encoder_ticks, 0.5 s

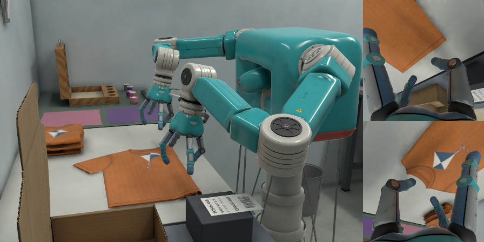R joints 79 42 -69 115 72 -89 83, 429 -102 103, 22 3 -98, 97 7 22, 46, tips 0 -29 123, 93 0 111, 0 30 123, -94 0 111. L joints 49 55 -39 128 -115 105 -108, 408 245 103, 22 2 -97, -97 -6 -22, 45, tips 0 29 123, 96 0 108, 0 -30 123, -96 0 108. Torso joints 385. Base. Camera 573 1163 484, -18 -94 -28, -98 18 0
2941,2525,1260,3351,2873,1032,2995,46,0,-29,123,93,0,111,0,30,123,-94,0,111,2605,2673,1607,3503,744,3248,825,45,0,29,123,96,0,108,0,-30,123,-96,0,108,385,0,0,2048

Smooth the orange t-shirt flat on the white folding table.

2948,2518,1265,3308,2891,1034,2960,45,0,-29,123,96,0,108,0,30,123,-97,0,108,2640,2686,1581,3459,775,3222,808,45,0,30,123,97,0,108,0,-29,123,-96,0,108,385,0,0,2048
